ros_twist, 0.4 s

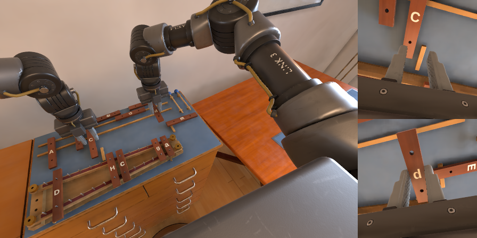R 586 -116 1042, 1 0 -100, 8 -100 0, 23. L 548 154 1030, 0 -1 -100, 9 -100 1, 32. Base. Camera 122 -29 1522, 60 -25 -76, -39 -92 0

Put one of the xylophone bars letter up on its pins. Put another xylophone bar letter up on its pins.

right_twist: {linear: {x: -0.219, y: 0.192, z: 0.000}, angular: {x: 0.00, y: 0.00, z: 0.00}}
right_gripper: {position: 0.000}
left_twist: {linear: {x: 0.138, y: 0.139, z: -0.024}, angular: {x: 0.00, y: -0.01, z: 0.02}}
left_gripper: {position: 0.032}
cmd_vel: {linear: {x: 0.000, y: 0.000}, angular: {z: 0.000}}
